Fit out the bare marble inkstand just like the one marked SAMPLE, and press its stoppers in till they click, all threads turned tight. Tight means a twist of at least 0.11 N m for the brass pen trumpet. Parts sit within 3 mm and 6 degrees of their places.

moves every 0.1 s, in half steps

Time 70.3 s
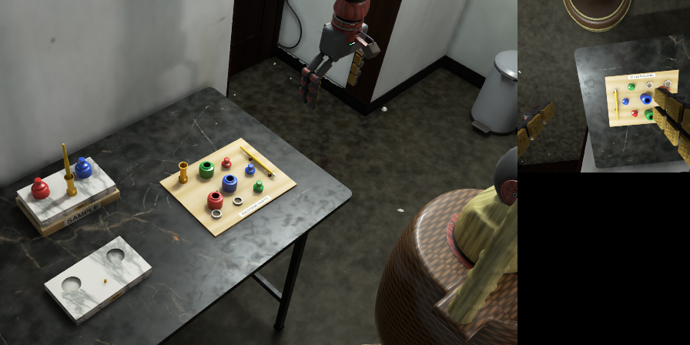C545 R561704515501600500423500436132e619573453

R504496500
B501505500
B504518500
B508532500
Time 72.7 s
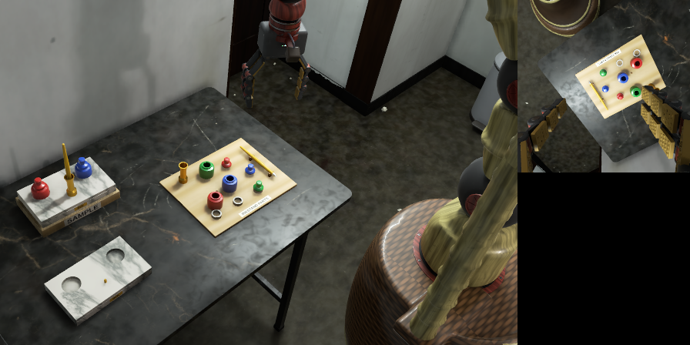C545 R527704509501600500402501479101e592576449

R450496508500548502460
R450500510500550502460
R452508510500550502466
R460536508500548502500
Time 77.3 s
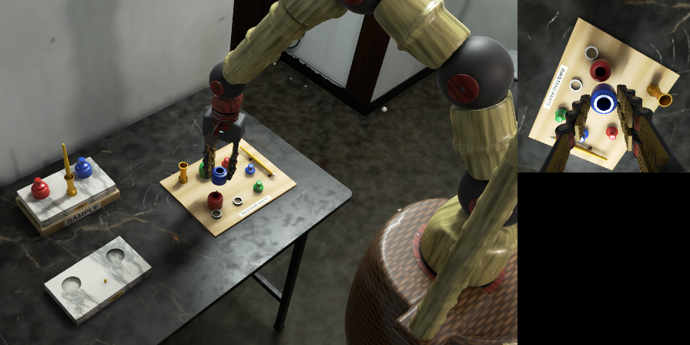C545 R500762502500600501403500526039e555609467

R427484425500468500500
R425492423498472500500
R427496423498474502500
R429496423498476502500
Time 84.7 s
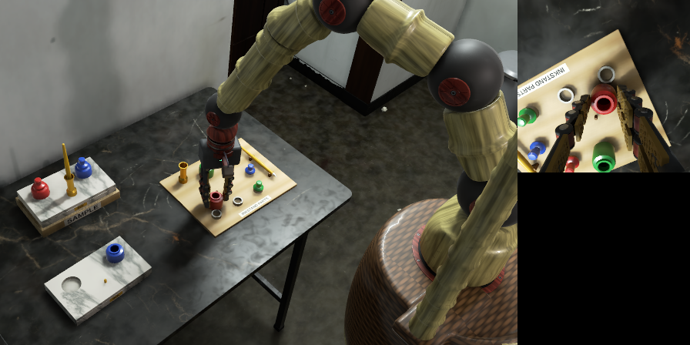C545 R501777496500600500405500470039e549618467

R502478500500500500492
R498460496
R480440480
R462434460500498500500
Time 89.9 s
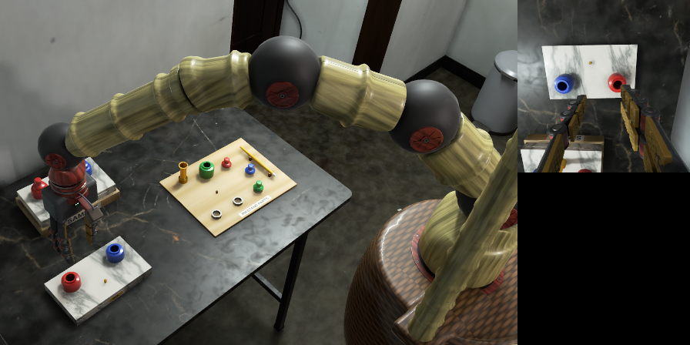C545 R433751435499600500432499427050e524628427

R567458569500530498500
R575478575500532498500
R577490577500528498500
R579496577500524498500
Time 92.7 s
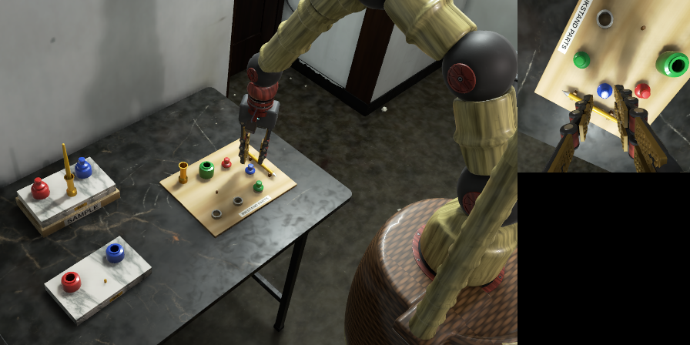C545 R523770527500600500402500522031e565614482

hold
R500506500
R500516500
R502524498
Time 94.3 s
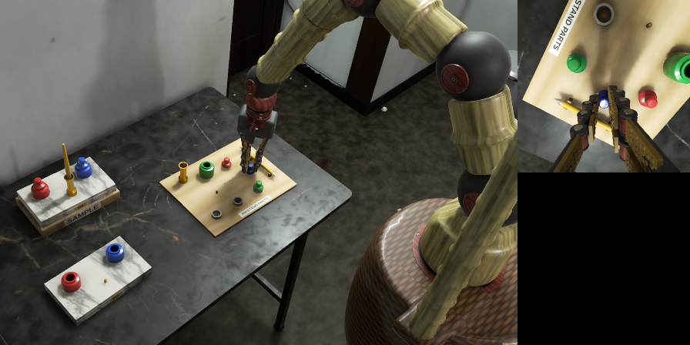C545 R523778527500600500402500522014e563620485

R498456496
R482434478
R462428456500498500500
R443442438500488498500
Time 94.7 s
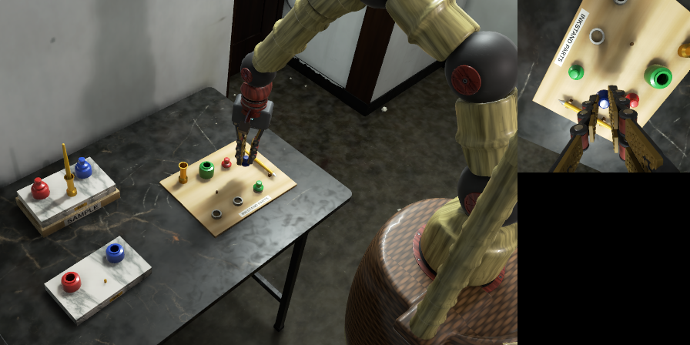C545 R517764521500600501402499520013e564611478

R429468425498478498500
R425488419498478500500
R425494421498480502500
R427496419498482502500
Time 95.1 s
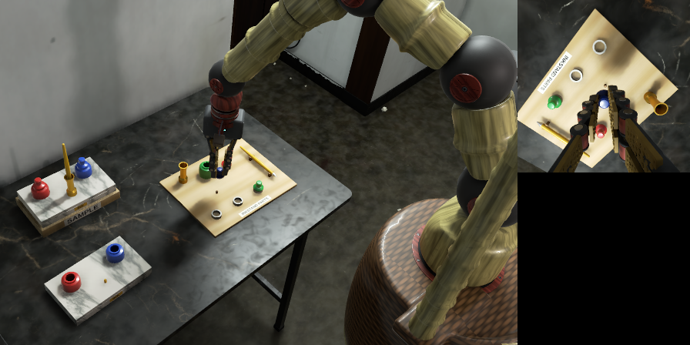C545 R500762504501600500400501504013e556610468

R425496419500482502500
R425498417500482502500
R425498419498482502500
R425496419498484502500
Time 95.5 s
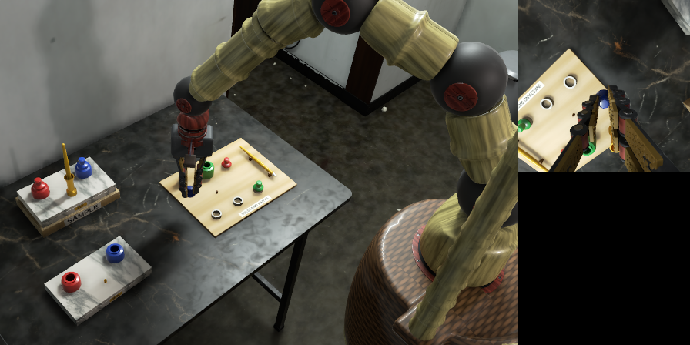C545 R483762486501600501400501491013e547612458

R425496419498484500500
R425496419498482500500
R425496419500482502500
R427496419500484502500
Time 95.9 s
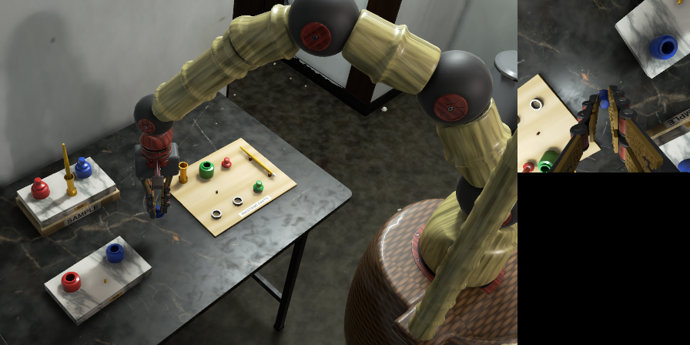C545 R466763469501600501402501479013e538617448

R427496419498484502500
R427496419498482502500
R431496423498484502500
R444496442500488502500
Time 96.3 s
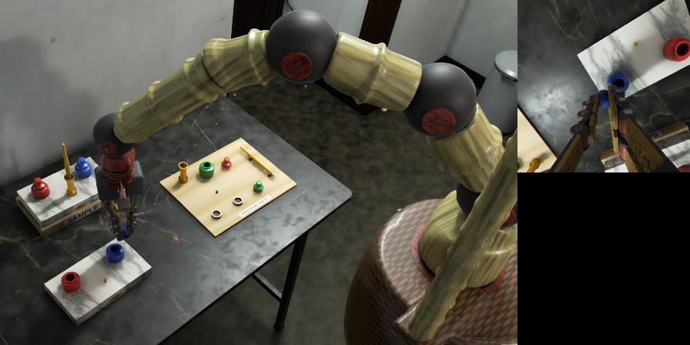C545 R450763452501600500406501467013e531624439

R466496462500492502500
R486494482498496502500
R498494496498498502500
hold
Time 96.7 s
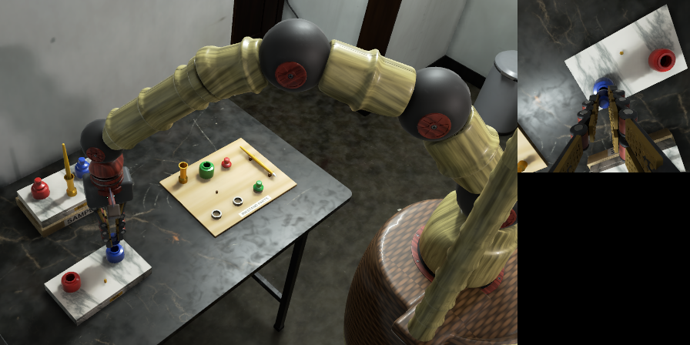C545 R447762449500600500407500464013e528626436

hold
R502510500
R502522500
R504526500
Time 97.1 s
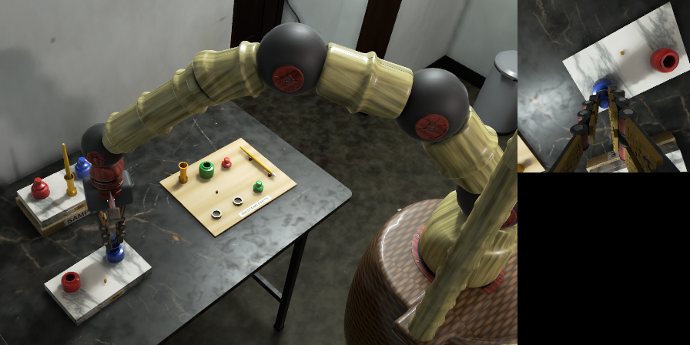C545 R446766449500600500407500464013e527628436

R504518500
R504514500
R502514500
R502518500
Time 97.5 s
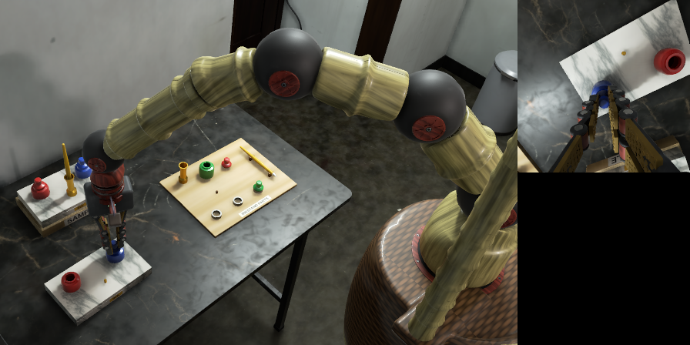C545 R446769449500600500407500464013e526630436

R502526500
R502536500
R504544500
R504542500
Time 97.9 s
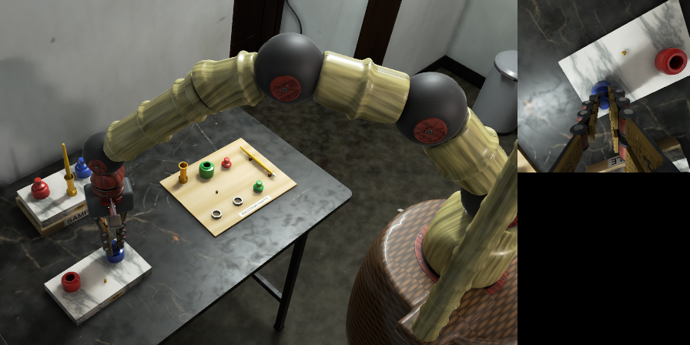C545 R446770449500600500407500464013e525633437

R504538500
hold
hold
R504526500
R504514500
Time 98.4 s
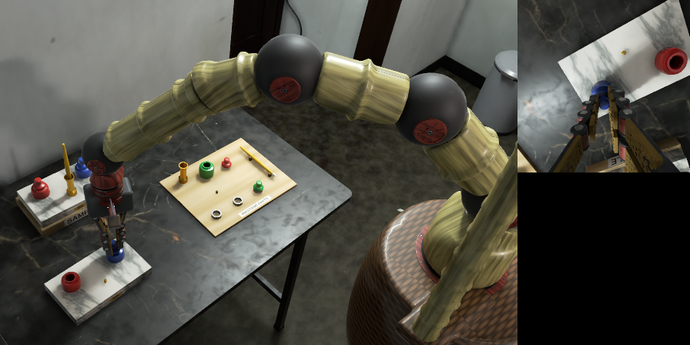C545 R446770449500600500407500464013e525633436

R504502500
R506492500
hold
R506492500
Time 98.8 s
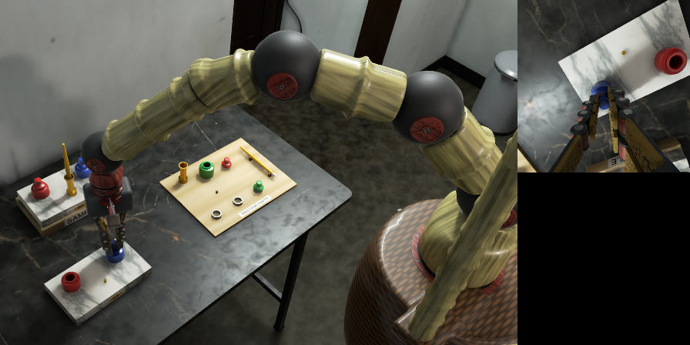C545 R446770449501600500407501464013e526631436

hold
hold
hold
hold
R502494498
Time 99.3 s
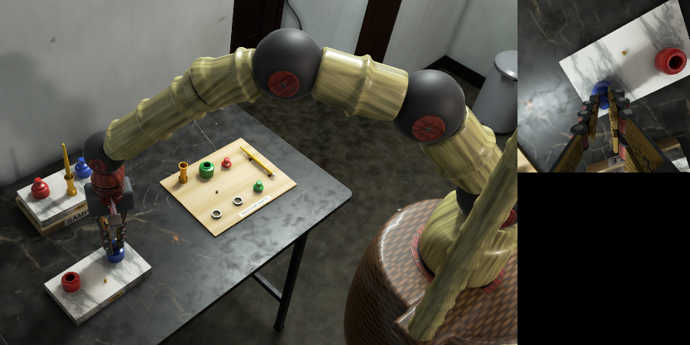C545 R446770449500600500407500464013e526631436

R504492498
hold
hold
R502496500
hold
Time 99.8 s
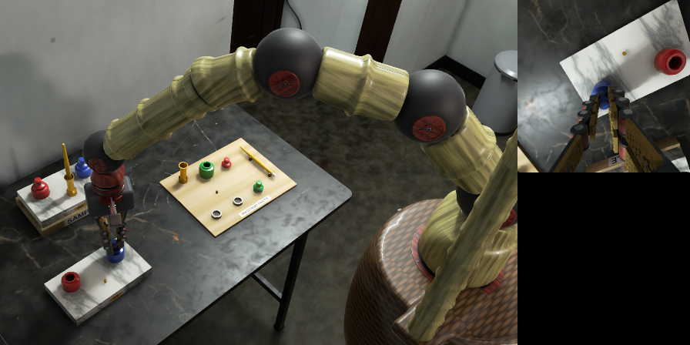C545 R447769449500600500407500464013e526630436

R502498500
R502504500
R504506500500500500525
hold
hold
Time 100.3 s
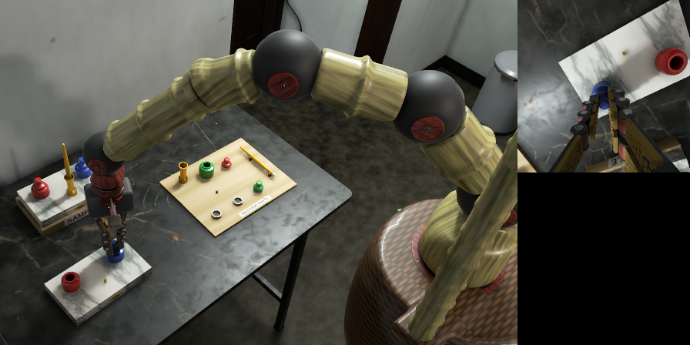C545 R447770449500600500407500464013e526631436

hold
hold
hold
hold
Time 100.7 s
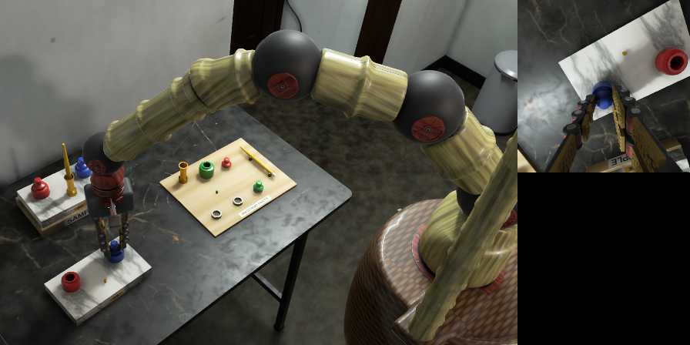C545 R447771449500600500407500464030e526631436

hold
hold
hold
R502486498
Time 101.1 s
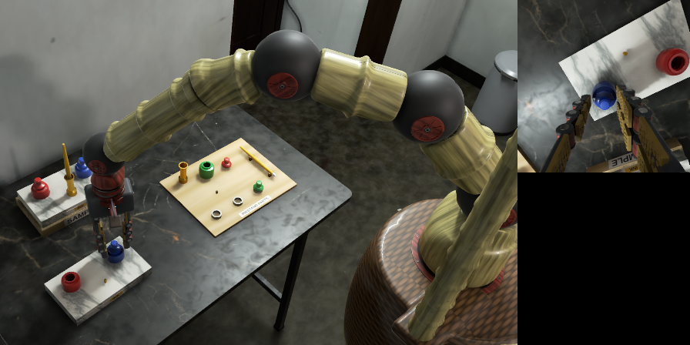C545 R447771449500600500407500464038e526631436

R502470500
R504442502
R506414504
R512396512
